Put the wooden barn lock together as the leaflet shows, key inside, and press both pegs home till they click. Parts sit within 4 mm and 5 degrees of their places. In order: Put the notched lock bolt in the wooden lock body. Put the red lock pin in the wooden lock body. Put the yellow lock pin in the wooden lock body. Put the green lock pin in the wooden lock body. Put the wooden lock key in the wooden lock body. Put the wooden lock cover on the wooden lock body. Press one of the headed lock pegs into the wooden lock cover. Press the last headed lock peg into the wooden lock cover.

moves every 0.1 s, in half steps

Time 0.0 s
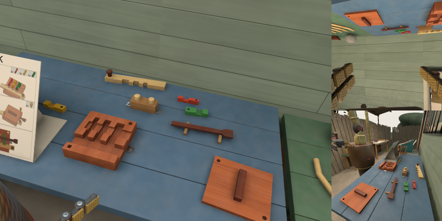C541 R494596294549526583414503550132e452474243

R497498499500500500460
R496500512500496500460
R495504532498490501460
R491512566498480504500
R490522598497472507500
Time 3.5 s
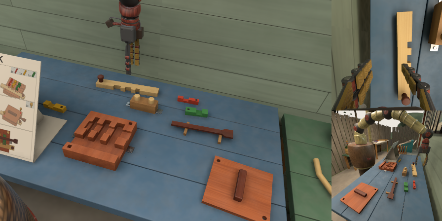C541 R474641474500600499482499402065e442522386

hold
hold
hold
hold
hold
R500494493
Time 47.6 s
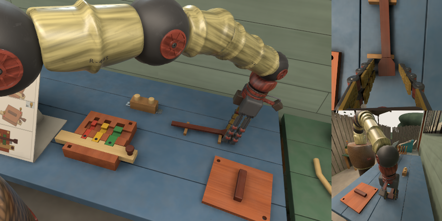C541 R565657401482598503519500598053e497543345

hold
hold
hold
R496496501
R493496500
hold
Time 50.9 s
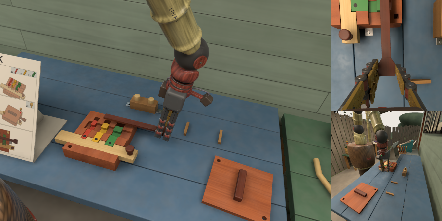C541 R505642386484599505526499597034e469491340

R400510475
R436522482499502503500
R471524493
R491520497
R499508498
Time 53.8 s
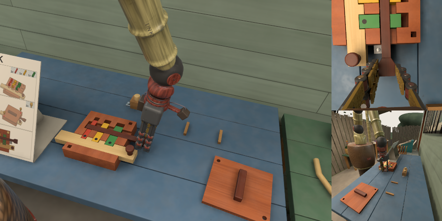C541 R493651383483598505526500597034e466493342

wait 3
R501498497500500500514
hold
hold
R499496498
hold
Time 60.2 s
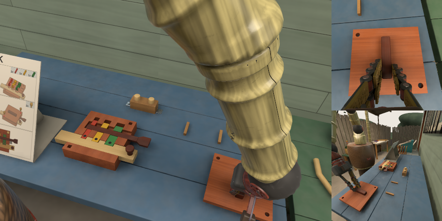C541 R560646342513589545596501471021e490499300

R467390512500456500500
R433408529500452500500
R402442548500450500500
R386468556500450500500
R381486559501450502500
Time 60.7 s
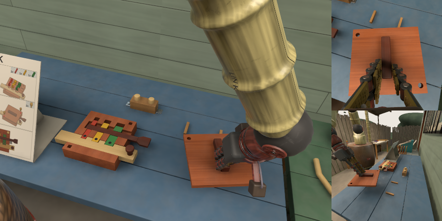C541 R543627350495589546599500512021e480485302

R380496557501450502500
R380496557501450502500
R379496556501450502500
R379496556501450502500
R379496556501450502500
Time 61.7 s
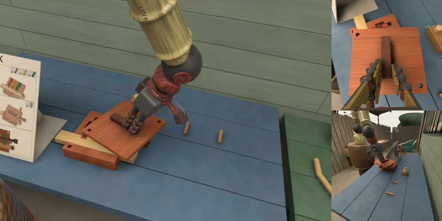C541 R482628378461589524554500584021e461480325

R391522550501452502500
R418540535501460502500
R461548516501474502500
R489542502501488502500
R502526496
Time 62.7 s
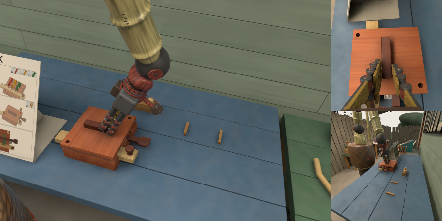C541 R466639386455589512527501596021e459487339

R501496497
hold
R501498497
R501502497
R501504497
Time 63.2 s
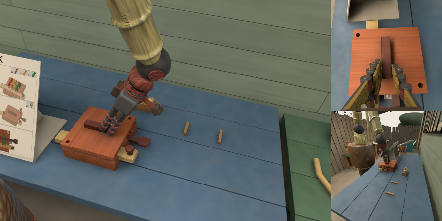C541 R466640386455588512527500596021e459488339

R502506496
R502506496
R502506496
R501502497
hold
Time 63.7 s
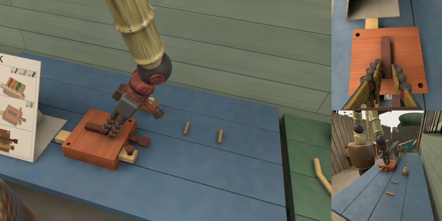C541 R467642385454588512527501596021e461490340

hold
R499500498499502498513
hold
hold
R499500498502500499500
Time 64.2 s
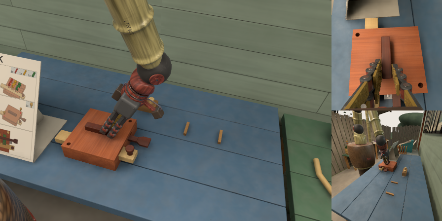C541 R467642385455588512527501596022e461490340

hold
hold
hold
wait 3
R501496497
R502496496
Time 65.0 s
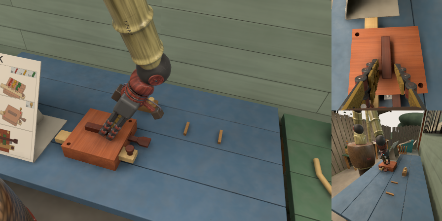C541 R467642385455588513527500596034e461490340

Re513504508
hold
R501498497
hold
R498494497500500500514
R498480497
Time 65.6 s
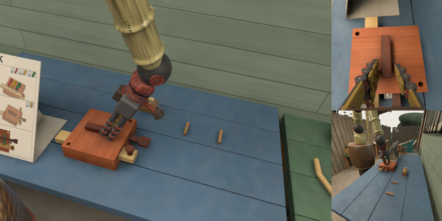C541 R467642385455588513527500596034e461489340

R499462503499502498500
R508454531496520491500
R518458564493538483500
R526472591490548478500
R529488603487552477500
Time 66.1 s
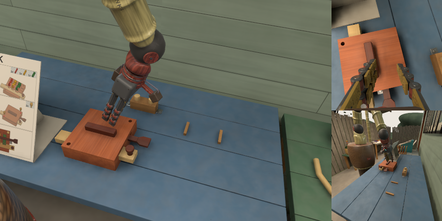C541 R470634396468593517548500588048e454482340

R530496607483552478500
R531498606481554479500
R531498606481554479500
R531500602481554482500
R529504596480550484500
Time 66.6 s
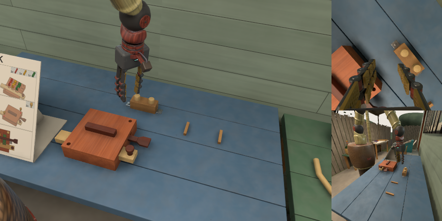C541 R477634422490599511579501561048e447487357

R527512581481546489500
R516520547487532492500
R505524516494518494500
R499514496
hold
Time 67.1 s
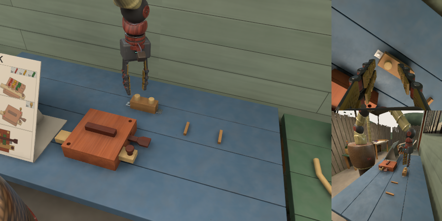C541 R481640436500600499594500535048e447497367

hold
hold
R503512498500500500490
R508524497
R507534496
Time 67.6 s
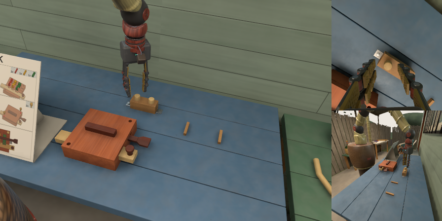C541 R482641436500600499593500535048e447499368

R505532497
R502524496
R499514496
hold
hold
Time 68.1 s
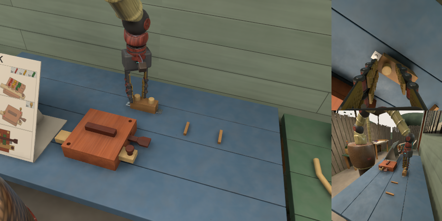C541 R482648436500600499594500535038e449503370

hold
hold
R501498497501500502471
hold
R501496497
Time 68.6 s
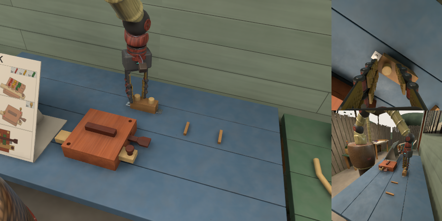C541 R482648436499600500593501535038e449503370

hold
hold
hold
hold
hold
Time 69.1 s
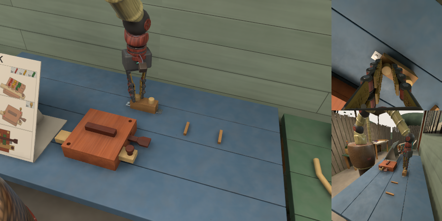C541 R482648436499600500593501535020e449503370

hold
hold
R501494497
R501482497
R501466497
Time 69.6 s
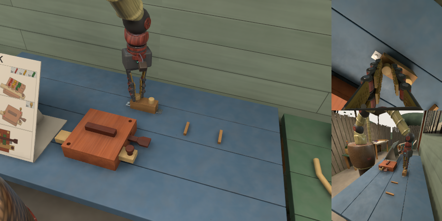C541 R482647436499600500593501535020e449502369

R501440497
R500424493500502500500
R498430479500512500500
R495454460498526501500
R495478441498542501500
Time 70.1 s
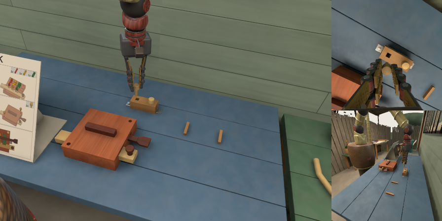C541 R482633432500600500596500527020e446491363

R496492428500554500500
R493498421500560500500
R492498419500560500500
R491498417498560501500
R492500419498558501500
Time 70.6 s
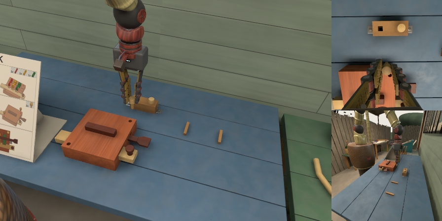C541 R480633411500600500596500471020e446483353

R495500431498550501500
R497504445498540501500
R498508468500522500500
R498508487500508500500
hold
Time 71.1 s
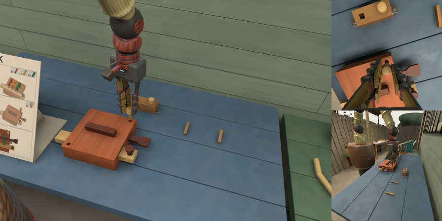C541 R480635401499600500586500449020e446480349

R499500498
hold
hold
hold
hold
R501498497
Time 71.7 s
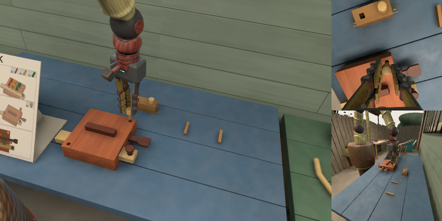C541 R480635401499600500586500449020e446480349

R502502496
R502506496
R501508497
R501506497
R501506497
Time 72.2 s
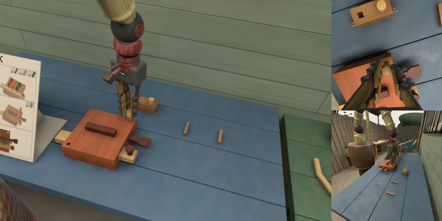C541 R480637401499600500586500449020e447482350

R501506497
R501506497
R501506497
R501506497
R499506498
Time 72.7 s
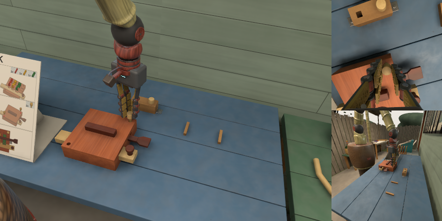C541 R480639401499600500586500449020e448483351

hold
hold
hold
R499510496
R499520496
R499528496
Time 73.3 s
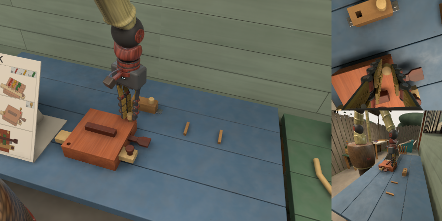C541 R480641402499600500586500449020e448485352

R499528496
R499530496
R499526496
R499516496
hold
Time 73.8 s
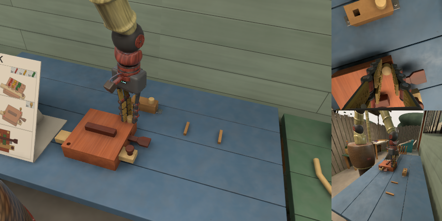C541 R480644402499600500586500449020e449487353

R499508496
R499500496
R499498496
hold
hold
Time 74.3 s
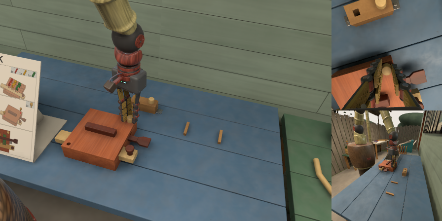C541 R480644402499600500586500449020e449486353

R499496496
hold
hold
hold
R499496496500500500514
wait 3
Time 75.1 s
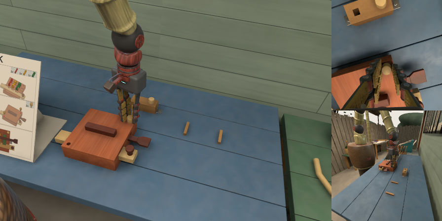C541 R480644401499600500586500449026e449486353

hold
hold
hold
hold
R501478497500500500514
R503464505500502500500
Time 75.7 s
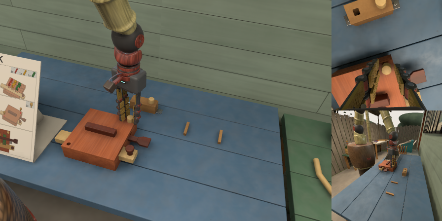C541 R480643401499600500586500449034e449486352

R521466539502506499500
R537482571500510500500
R550490594500514500500
R552494597500514500500
R548492591502514499500
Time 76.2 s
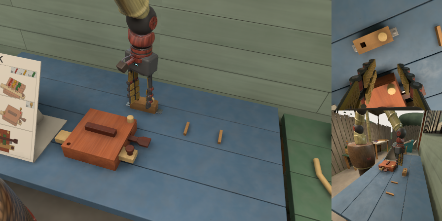C541 R489639419499600499581500442048e451491359

R540492579502512499500
R527496552502508499500
R515504526502504499500
R505504508
hold
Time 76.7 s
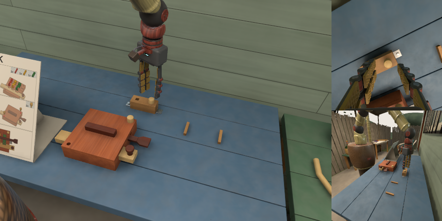C541 R495640432500600499577500437048e454499365

hold
hold
R504510495501500502491
R506522494
R504534492
